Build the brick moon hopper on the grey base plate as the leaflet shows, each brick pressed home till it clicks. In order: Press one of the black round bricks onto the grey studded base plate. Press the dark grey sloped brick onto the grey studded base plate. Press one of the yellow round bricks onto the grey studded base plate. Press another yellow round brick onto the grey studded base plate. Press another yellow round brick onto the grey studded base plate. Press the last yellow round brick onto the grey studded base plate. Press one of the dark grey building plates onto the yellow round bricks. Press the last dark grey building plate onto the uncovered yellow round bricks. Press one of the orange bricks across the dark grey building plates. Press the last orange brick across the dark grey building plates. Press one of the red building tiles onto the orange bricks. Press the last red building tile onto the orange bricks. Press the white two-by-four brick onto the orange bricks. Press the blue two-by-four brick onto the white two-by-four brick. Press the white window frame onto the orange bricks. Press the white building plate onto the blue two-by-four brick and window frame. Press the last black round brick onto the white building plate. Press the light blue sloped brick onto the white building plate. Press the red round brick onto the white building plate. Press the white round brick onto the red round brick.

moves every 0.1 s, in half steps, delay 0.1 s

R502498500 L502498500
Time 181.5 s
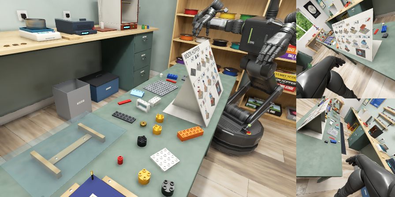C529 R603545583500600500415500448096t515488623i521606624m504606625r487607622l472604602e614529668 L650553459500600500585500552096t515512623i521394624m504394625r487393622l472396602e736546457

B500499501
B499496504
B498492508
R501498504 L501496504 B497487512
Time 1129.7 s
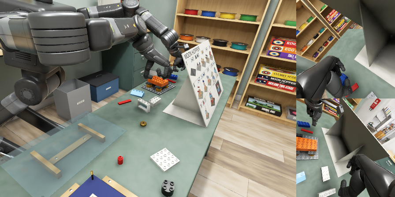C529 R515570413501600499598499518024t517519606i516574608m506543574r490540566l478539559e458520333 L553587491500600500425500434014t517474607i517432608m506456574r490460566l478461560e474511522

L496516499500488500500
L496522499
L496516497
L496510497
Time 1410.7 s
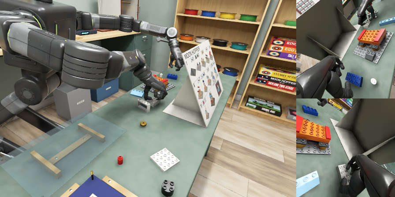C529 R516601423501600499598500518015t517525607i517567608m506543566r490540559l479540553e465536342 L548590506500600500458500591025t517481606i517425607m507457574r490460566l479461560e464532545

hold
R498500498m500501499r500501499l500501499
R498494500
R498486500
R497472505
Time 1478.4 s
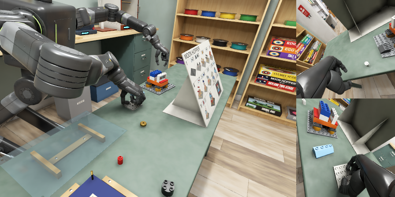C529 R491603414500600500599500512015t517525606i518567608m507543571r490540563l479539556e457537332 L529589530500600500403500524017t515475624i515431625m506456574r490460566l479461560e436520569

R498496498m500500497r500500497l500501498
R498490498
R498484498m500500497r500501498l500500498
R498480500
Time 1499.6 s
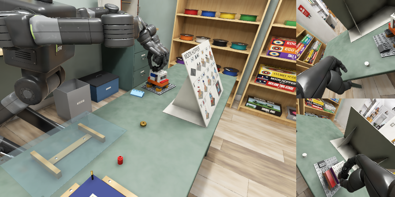C529 R515574466501600505599500484024t515526624i524565625m507566625r490543556l478542550e477522386 L529589530500600500403500524017t515475624i515431625m506456574r490460566l479461560e436520569

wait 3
R496508497
R496514497
R496518497
R496522497
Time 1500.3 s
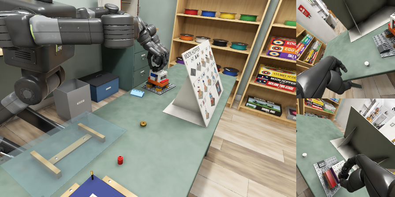C529 R515575466502600505599499484024t515527624i524565625m507566624r490543556l478542550e477522386 L529589530500600500403500524017t515475624i515431625m506456574r490460566l479461560e436520569

R498526498
R496524497
R496524497
Ri498488496m499491497
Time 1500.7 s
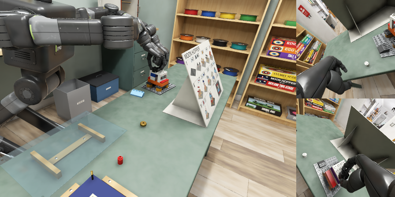C529 R516576466502600506599499484024t515526624i524564625m507565624r490543556l478542550e477523386 L529589530500600500403500524017t515475624i515431625m506456574r490460566l479461560e436520569

hold
hold
R497522495
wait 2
R497512495t501512497i499494499m500496499
R497504495t500501500i500500501m500499500
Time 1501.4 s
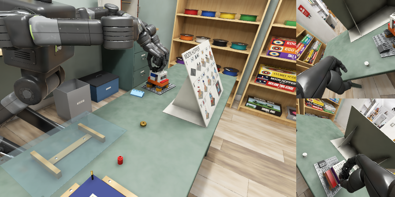C529 R516576466502600506599499484023t515526624i524564625m506565624r490543556l478542550e477524386 L529589530500600500403500524017t515475624i515431625m506456574r490460566l479461560e437520568

R497502495t500499500i500501500m500501500
Rt500499500i500502500m500502500
R495502495t500499500m500502500
R495500497t500498500i500503500m500503500
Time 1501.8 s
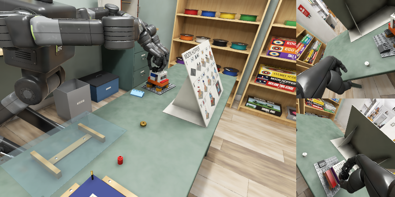C529 R516576466501600505599500485028t515523624i525566625m506567624r490543556l478542550e477523386 L530589530500600500403500524017t515475624i515431625m506456574r490460566l479461560e436520569

R496496497t500492500i500511500m500509501r500499504l500498503
R496490497t500498500i499506500m500503501l500499503
R490480488500502500500t500495500i499508500m500507501r500499503
R480474476500506500500t500491500i499509500m500510500r500497504l501499505
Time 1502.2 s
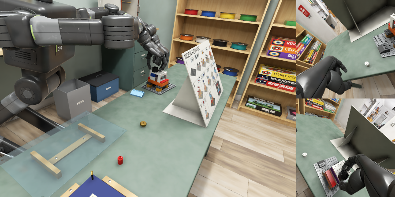C529 R515575466501600505599500484039t515519624i524574625m506573625r490542559l478541553e477523386 L529589530500600500403500524017t515475624i515431625m506456574r490460566l479461560e436520569

R459478451498512500500t500486500i500514500m500516500r500498504l501499503e498482487
R439490429496518501500t500484500i500515500m500516500l500500503e498486471
R426500412493522503500i500511500r500500502l500500502e497494463
R421512405493524503500r500500502e496504456
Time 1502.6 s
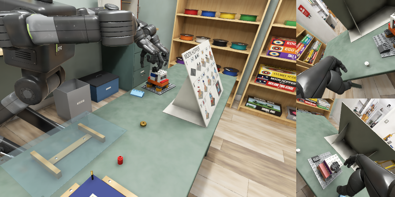C529 R507571456502600503597499475072t515504624i524590625m506590625r490540563l478540557e476519380 L529589530500600500403500524017t515475624i515431625m506456574r490460566l479461560e436520569

R432538419495520503500r500500502e498520469
R452564442497514504500l501500501e500534482
R472584468498508502500r500501501
R487584485
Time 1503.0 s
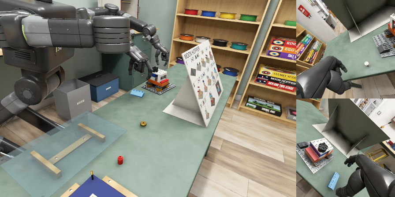C529 R495579441500600501593500463078t515500624i524593625m506593625r490540565l479540559e475522370 L529589530500600500403500524017t515475624i515431625m506456574r490460566l479461560e436520569

R495566495l500499501
R498536498
R498516500
hold
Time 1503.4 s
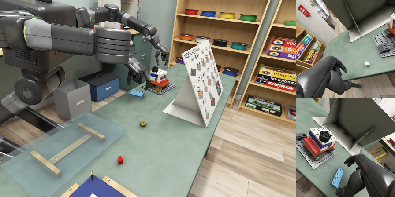C529 R495590440501600500593500463078t515500624i524593625m506593625r490540566l479539560e475530370 L529589530500600500403500524017t515475624i515431625m506456574r490460566l479461560e436520569

hold
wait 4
R496508497
R496518499
R496528499
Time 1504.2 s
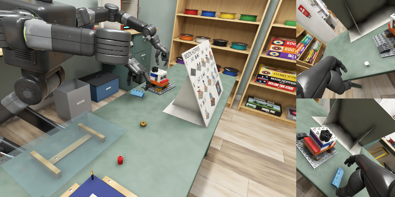C529 R494591441501600500593500463078t515500624i524593625m506593625r490540566l479539560e475530370 L529589530500600500403500524017t515475624i515431625m506456574r490460566l479461560e436520569

R498534500
R498536500e502514519
R498532500t500503500i500498500m500497500
R496524497t500506500i500495500m500495500
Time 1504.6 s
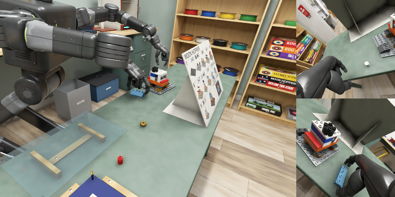C529 R495598441500600500593500463078t515500624i524593625m506593625r490540566l479539560e475534371 L529589530500600500403500524017t515475624i515431625m506456574r490460566l479461560e436520569

R496516497m500495500
R498508498500500500500t500505500i500495500m501495500
Rt500505500i500495500m501495500
Rt500505500i500495500m500495500
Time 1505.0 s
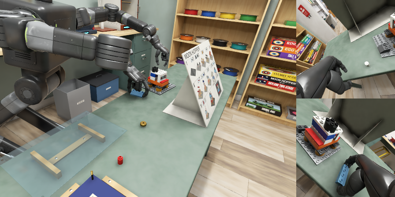C529 R494600441500600500593500463066t515506624i524587625m506587625r490540566l479539560e475535371 L529589530500600500403500524017t515475624i515431625m506456574r490460566l479461560e436520569

Rt500505500i500495500m500495500
Rt500499500i500495500m499500500
Rt501513500i500495500m500495500r500500499l500500499
Rt502528496i499489499m500489498r500500497l501500497
R498498498t503539492i498484498m500483496
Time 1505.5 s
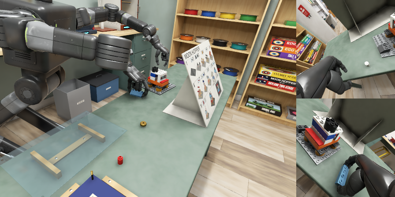C529 R494600441500600500593500463060t515508624i524583625m506584625r490541566l479539560e475535372 L529589530500600500403500524017t515475624i515431625m506456574r490460566l479461560e436520569

R498492498i498483498r500500497l501501497
R502470500500494500500t502537491i499480497m499480495r500500497l501500497
R509438506500486500500i499480497l500500498
R520408514500472500500r500500497l500500498e501440496
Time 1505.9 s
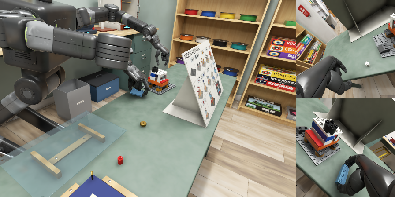C529 R495598441500600500593500464057t515511624i524583625m506583625r490540562l479539556e475534371 L529589530500600500403500524017t515475624i515431625m506456574r490460566l479461560e436520569

R534384525500456500500e497426493
R544382533500444500500r500501497l500501498e494428489
R550396536500438500500
R552426537500434500500
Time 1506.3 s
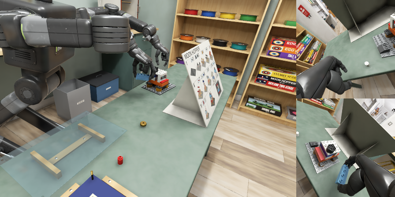C529 R501576446500600500600500491057t515511624i524583625m506583625r490540559l479540553e474520367 L529589530500600500403500524017t515475624i515431625m506456574r490460566l479461560e436520569

R554458537502434500500t503537491r499501498l500501499
R553482539502432500500
R553498539502432498500
R552502537500436498500r500502499l500501499
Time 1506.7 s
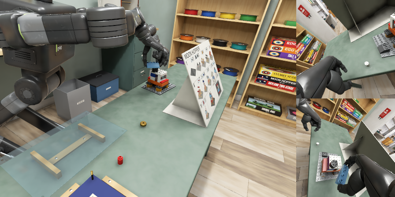C529 R512565454499600500593501536057t515511624i524583625m506583625r490542557l478541552e473518365 L529589530500600500403500524017t515475624i515431625m506456574r490460566l479461560e436520569

R548506536500438498500e513524545
R539508530502446498500e513524549
R528514522502460498500
R516524511500476500500
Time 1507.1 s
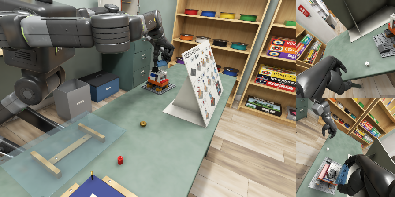C529 R523566462500600500570500571057t515511624i524583625m506583625r490543556l478542551e475522369 L529589530500600500403500524017t515475624i515431625m506456574r490460566l479461560e436520569

R505540503500488500500
R500540500
R496532497
R496516497
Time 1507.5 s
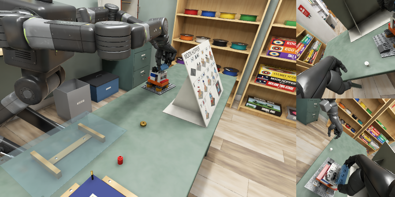C529 R525572464500600500562500579057t515511624i524583625m506583625r490543556l478542551e476527371 L529589530500600500403500524017t515475624i515431625m506456574r490460566l479461560e436520569

R495508497
hold
hold
hold
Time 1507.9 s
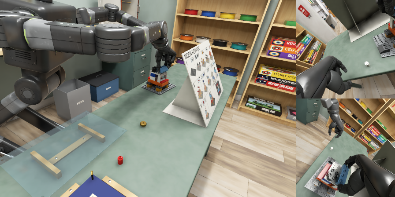C529 R525574464500600500562500579057t515511624i524583625m506583625r490543556l478542551e476528371 L529589530500600500403500524017t515475624i515431625m506456574r490460566l479461560e436520569

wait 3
R494502499
R492502500500502500500
R492504500
R494506499
R496510497
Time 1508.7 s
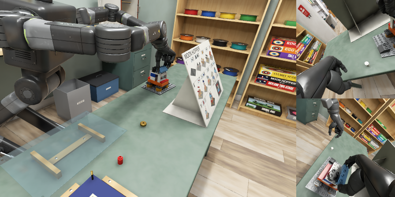C529 R524574464500600500562500578057t515511624i524583625m506583625r490543556l478542551e476528371 L529589530500600500403500524017t515475624i515431625m506456574r490460566l479461560e436520569

R496510497
hold
hold
R496504497
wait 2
R496510497
R496514497
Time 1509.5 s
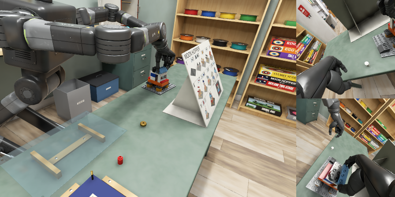C529 R524575464500600500562500578057t515511624i524583625m506583625r490543556l478542551e476529371 L529589530500600500403500524017t515475624i515431625m506456574r490460566l479461560e436520569

R496518497
R496522497
R497528495
R497532495t504538491i498482498m500482496
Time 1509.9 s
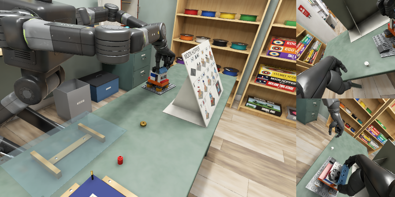C529 R524576465500600501562499578057t515510624i524582625m506582625r490543556l478542551e476529371 L529589530500600500403500524017t515475624i515431625m506456574r490460566l479461560e436520569

R497534495
R497534495
hold
hold
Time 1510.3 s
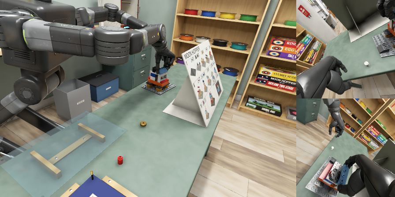C529 R524577465500600501562499578057t515510624i523582625m506582624r490543556l478542551e476530371 L529589530500600500403500524017t515475624i515431625m506456574r490460566l479461560e437520568

R495532495
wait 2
R495516495t501520498i500491499m500491499
R495504495t500499500i500499500m500499500e504494519
R497502495i500501500m500501500
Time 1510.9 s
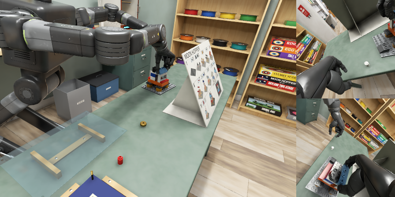C529 R524577465500600501562499578058t515509624i523582625m506582624r490543556l478542551e476530371 L529589530500600500403500524017t515475624i515431625m506456574r490460566l479461560e437520568

R495502495t500499500i500502500m500501500
Rt500499500i500502500m500502500
R495496495t500498500i500503500m500502500
R496492497t500493500i500508500m500509500r500498504l501498502
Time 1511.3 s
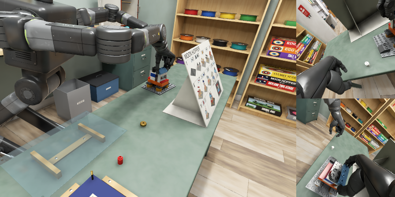C529 R524577464500600500562500578063t515506624i523585625m506584624r490543556l478542551e476529371 L529589530500600500403500524017t515475624i515431625m506456574r490460566l479461560e436520569

R496486497t500493500i500510500m500511501r500499503l500499503
R496476499i500506500m500508501r500498507l501498506
R496466497t500499500m500501500r500499504l500500504
R496468497m500499500r500500504l500500502
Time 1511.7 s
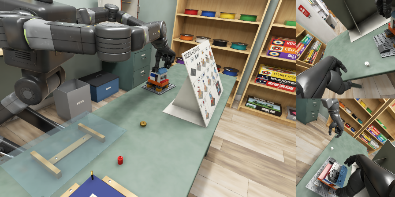C529 R524573464500600500562500578080t515499624i523594625m506595625r490541561l478540556e476528371 L529589530500600500403500524017t515475624i515431625m506456574r490460566l479461560e436520569

R496480497r500500502l500500502
R496492497r500500502
Rr500500502
Rr500500502l501500501
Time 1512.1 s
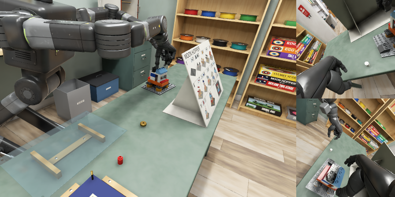C529 R524569464500600500562500578079t515500624i523593625m506594625r490541564l478540558e476525371 L529589530500600500403500524017t515475624i515431625m506456574r490460566l479461560e436520569

Rr500499501
Rr500499501
Rm500499500
Rt500497500i498504500m499488499
Rt501493500i495508500m498462481l500499501
Rt500490499i493509499m499455463
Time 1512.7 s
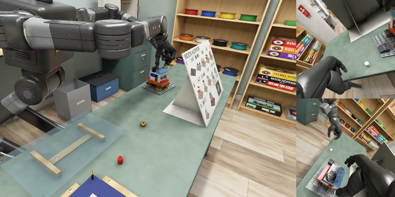C529 R524569464500600500562500578078t515498624i522596625m506585624r490540566l479540559e476525371 L529589530500600500403500524017t515475624i515431625m506456574r490460566l479461560e436520569

Rt500491499i494507499m501469457
Rm501487472
hold
Rm501498493
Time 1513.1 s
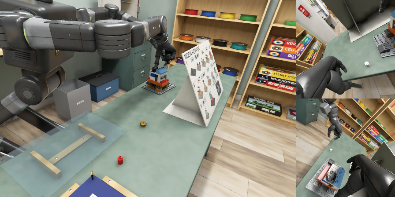C529 R524569464500600500562500578072t515488623i516605624m506544579r490540566l479539560e476525371 L529589530500600500403500524017t515475624i515431625m506456574r490460566l479461560e436520569

hold
hold
hold
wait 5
R496500491t500505501i499489501
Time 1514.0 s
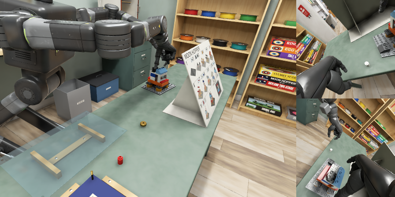C529 R524569464500600500562500578071t515488623i515605624m507543574r490540566l479539560e476525371 L529589530500600500403500524017t515475624i515431625m506456574r490460566l479461560e436520569

R492500478t500511502i499484502
R484502448500504500500t500514501i500485501
R474502415500508500500t500513500i500488500e485500442
R466502385500510500500t500510500i500489500e472498413
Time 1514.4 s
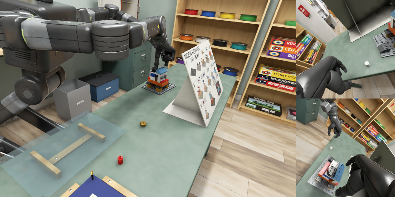C529 R523569458500600500564500577050t515500625i515589626m507543574r490540566l479539560e475526366 L529589530500600500403500524017t515475624i515431625m506456574r490460566l479461560e436520569

R460500370500510500500t500511500i500489500e461500400
R458502363500510500500t500512500i500488500e451504399
R458500361500510500500t500510500i500490500e440504401
R458500359500510502500t500509500i500494500e433504407
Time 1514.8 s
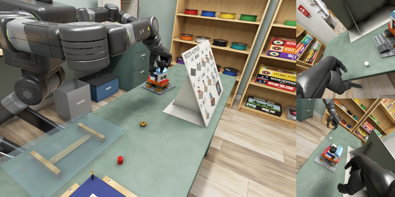C529 R515569432501600500569499572029t515514625i515574626m507543574r490540566l479539560e465525343 L529589530500600500403500524017t515475624i515431625m506456574r490460566l479461560e436520569

R458500359500510502500t500505500i500499500e425506414
R458502359500512502500i501494499r500500499l500500499e416506418
R458502359500512500500i500499500r499500500l500501500e410506427
R458502359500510500500i500499500r499500500e406504437
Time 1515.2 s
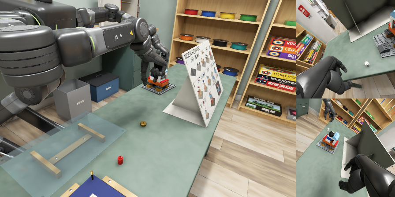C529 R507569404500600501575499567020t515520625i515568625m507543574r490540566l479539559e447527322 L529589530500600500403500524017t515475624i515431625m506456574r490460566l479461560e436520569

R458502359500510502500t500506499i500496499r500500499e405504446
R458502361500510502500t500503500i500501500r501500500
R458502359500512502500t500503500i500498500l501499500
R460504362500510500500i499503500
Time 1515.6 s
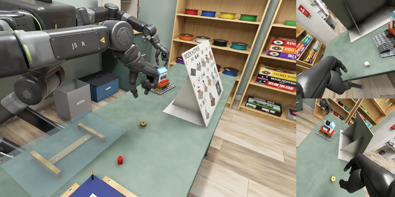C529 R499569376500600501579499561016t515524624i515568625m507543574r490540566l478540560e423528308 L529589530500600500403500524017t515475624i515431625m506456574r490460566l479461560e436520569

R460502360498510500500i500501500
R460504362498510500500
R460514372500510502500
R470538396500508502500
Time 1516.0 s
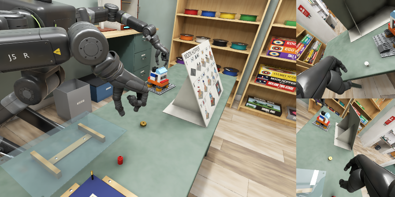C529 R491569349501600500584499555017t515524624i515569625m507543574r491540566l479539560e401528303 L529589530500600500403500524017t515475624i515431625m506456574r490460566l479461560e436520569

R478562426500506500500
R488582459
R493586482
R497568495
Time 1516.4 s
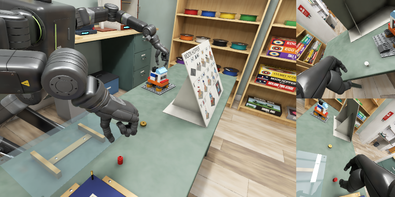C529 R488582336500600501586500552017t515524624i515569625m507543574r491540566l479539560e391528303 L529589530500600500403500524017t515475624i515431625m506456574r490460566l479461560e436520569

R498540500
R498518498
hold
hold
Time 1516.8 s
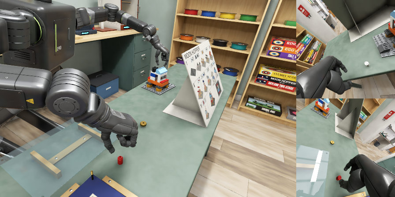C529 R488589336500600500586500552017t515524624i515569625m507543574r491540566l479539560e392528303 L529589530500600500403500524017t515475624i515431625m506456574r490460566l479461560e436520569

hold
hold
hold
R498502500
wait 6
R499512496
R502520492
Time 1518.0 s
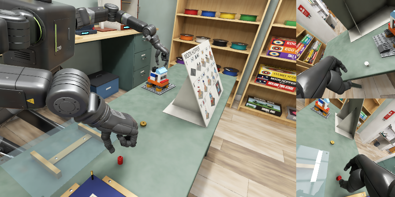C529 R488589336500600500586500552017t515524624i515569625m507543574r491540566l479539560e392529303 L529589530500600500403500524017t515475624i515431625m506456574r490460566l479461560e436520569

R502530490
R502536492
R499536494
R498532498t500503500i500498500
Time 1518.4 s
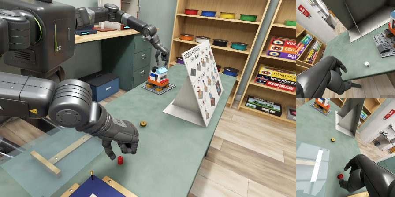C529 R489595335500600500585500552017t515524624i515569625m507543574r491540566l479539560e393529303 L529589530500600500403500524017t515475624i515431625m506456574r490460566l479461560e436520569

R496526497t500505500i500496500
R498518498t500505500
Rt500505500i500496500
Rt500504500i500496500
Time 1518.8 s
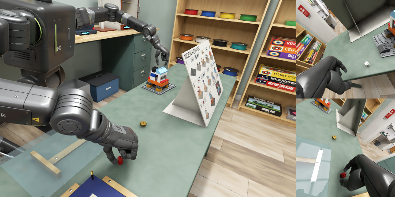C529 R489599335500600500586500552010t515529624i516565625m507543574r491540566l479539560e395529303 L529589530500600500403500524017t515475624i515431625m506456574r490460566l479461560e436520569

Rt500504500i500496500
Rt500504500i500495500
Rt500504500i500495500
Rt500501499i500498499
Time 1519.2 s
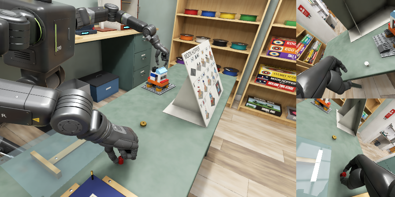C529 R489599335500600500586500552004t515533625i515561626m507543574r491540566l479539560e395530303 L529589530500600500403500524017t515475624i515431625m506456574r490460566l479461560e436520569

Rt500506498i501495498m500500499r500500499l500501499
R496500497t501510497i502491497m500500497r500500497l500500497
R498492498t501512497i502490497
R502466511500502500500i501490497m500500497r500500497l501500497
R506432532500504500500i501489497m500500497r500500497l501501497
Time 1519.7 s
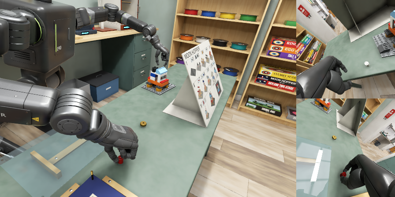C529 R489598335500600500586500552002t515534624i516560625m507543572r491540563l479539557e394529303 L529589530500600500403500524017t515475624i515431625m506456574r490460566l479461560e436520569

R512400564500506500500m500500497
R522378596500508500500m500500497r499500497l500500498
R527380622500510500500i502489496m500500497r499500497l500500498e593498504
R530400636500512500500e622490514
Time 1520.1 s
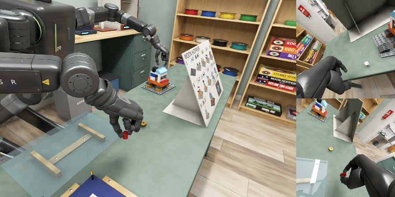C529 R491580347500600500587500549002t515534624i516560626m507543568r491540560l479540554e397529303 L529589530500600500403500524017t515475624i515431625m506456574r490460566l479461560e436520569

R529434640500514500500t501511496m500500497r500501498l500501498e638482525
R529468640502514500500
R529490640502512500500
R529500640502512500500m500501498r500501499l500501499
